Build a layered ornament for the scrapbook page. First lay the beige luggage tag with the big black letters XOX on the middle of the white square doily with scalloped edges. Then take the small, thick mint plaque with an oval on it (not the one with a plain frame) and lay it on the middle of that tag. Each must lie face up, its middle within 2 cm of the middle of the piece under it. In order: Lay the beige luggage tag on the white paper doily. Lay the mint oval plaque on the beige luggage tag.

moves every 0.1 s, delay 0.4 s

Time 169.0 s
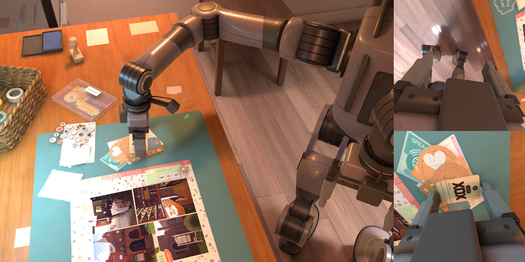C547 R463696426494600499490500600082e508641485 L567643339500600501410500544094e635610347

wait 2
R500502500500500500496
R500502501
R500502501500500500497
hold
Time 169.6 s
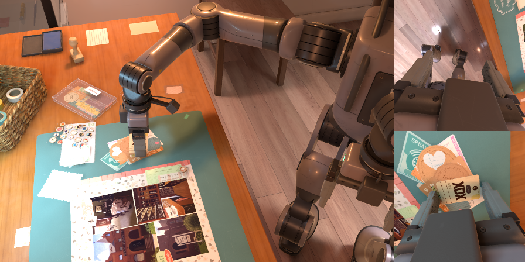C547 R463696426495600499491501600082e508641485 L567643339500600501410500544094e635610347

R500502501500500499497
hold
R500502500501500500497
hold
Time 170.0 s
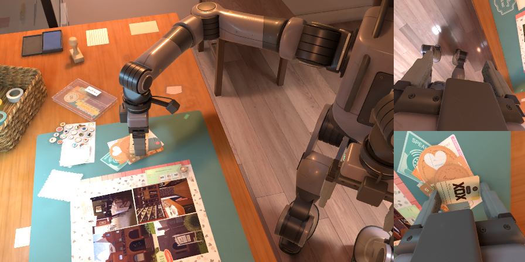C547 R463696426494600499491501600075e508641485 L567643339500600501410500544094e635610347

R500502501500500500497
hold
R500502501
hold
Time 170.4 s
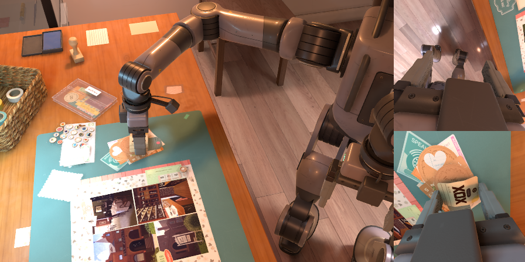C547 R463696426495600499491501600069e508641485 L567643339500600501410500544094e635610347

hold
R500498501
R500493501
R500487500
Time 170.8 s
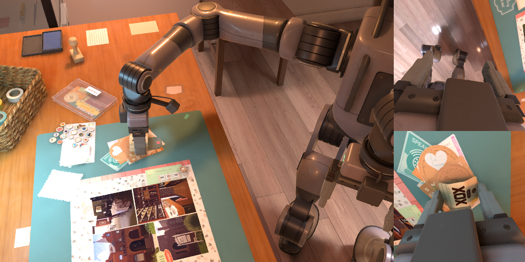C547 R463696426495600498491501600066e508641485 L567643339500600501410500544094e635610347

R500484499
R500489500
hold
hold
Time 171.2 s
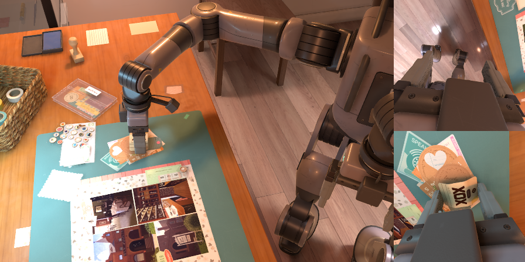C547 R463695426495600499491501600066e508641486 L567643339500600501410500544094e635610347

hold
R490497493500501505500
R480494485500503510500
R472494478500504511500
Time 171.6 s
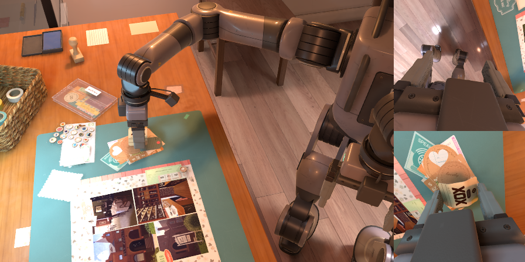C547 R463690426495600499491501600066e508641485 L567643339500600501410500544094e635610347

R466496474500503510500
R462497470500502509500
R461499469500502508500
R461501468500503508500
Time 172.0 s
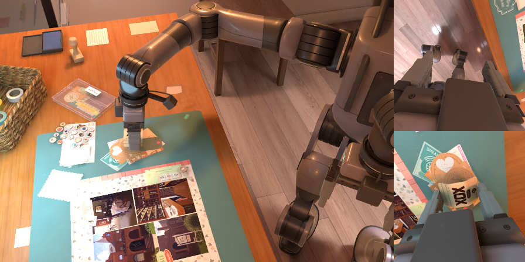C547 R460689424490600499492500600066e507639483 L567643339500600501410500544094e635610347

R460502469500503509500
R461504469499502509500
R462506470499502509500
R467509474499502508500
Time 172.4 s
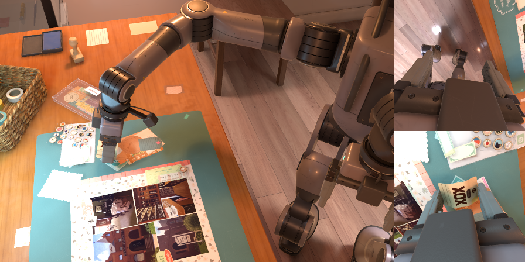C547 R445688413476597500497499600066e501631468 L567643339500600501410500544094e635610347

R474512479499501507500
R483512487
R491511494
R497506498
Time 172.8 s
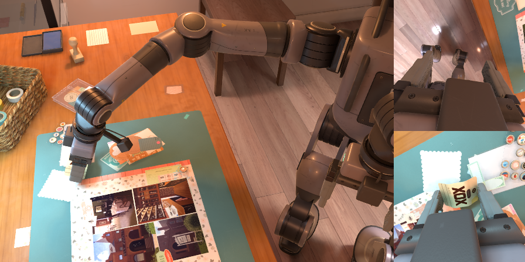C547 R429689400465594501501499600066e499629446 L567643339500600501410500544094e635610347

hold
hold
R499501501
hold
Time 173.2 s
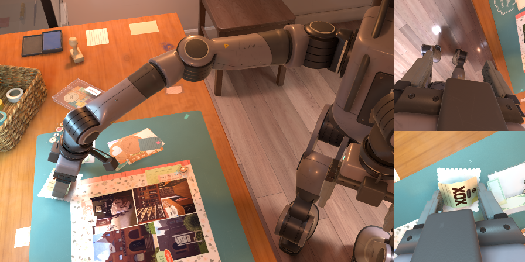C547 R419694392458591501502500600066e500634433 L567643339500600501410500544094e635610347

R500501500501500500515
hold
hold
hold
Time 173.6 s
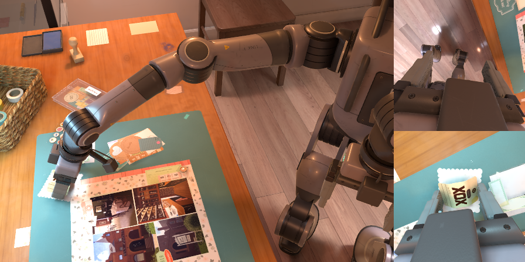C547 R419695392458591500502500600066e500634432 L567643339500600501410500544094e635610347

hold
hold
R500497501499502500500
R501490503497504499500
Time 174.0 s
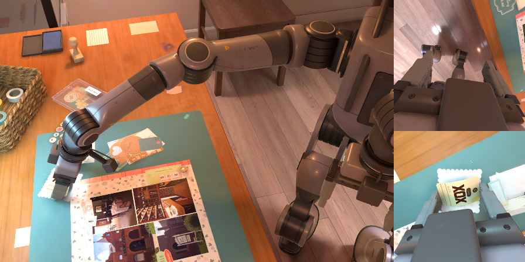C547 R419694392458591501502500600081e500634432 L567643339500600501410500544094e635610347

R502485505495507497460
R502486505492511496460
R503491506490514495460
R503493508489515494460
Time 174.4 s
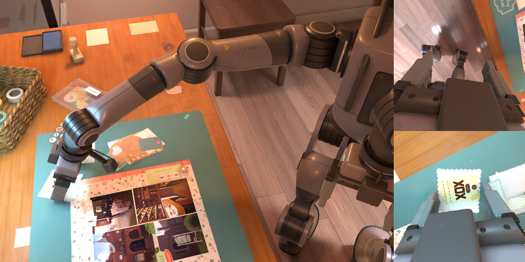C547 R419694392458591501503500600081e500634432 L567643339500600501410500544094e635610347

R504494509489514494500
R504495510490515494500
R504496512490515493500
R504497512490515493500
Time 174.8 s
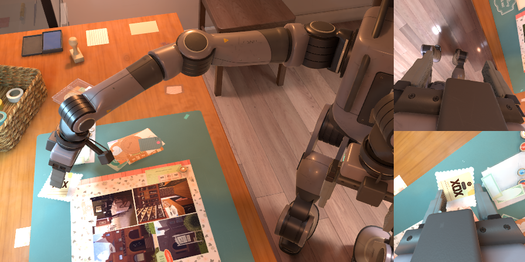C547 R420689394463593497519511598041e499631437 L567643339500600501410500544094e635610347

R504498513491515493500
R505498513491515492500
R505499513492515492500
R504500513492515492500
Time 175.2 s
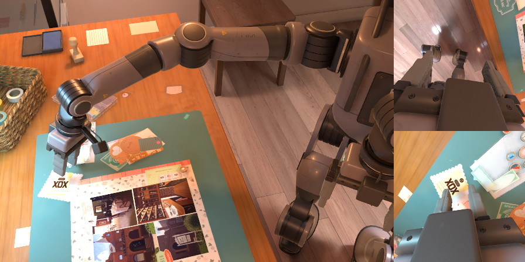C547 R421687398469595490538522590033e499630443 L567643339500600501410500544094e635610347

R504501513492515491500
R504502513493515491500
R505502512493515491500
R504501511493516491500
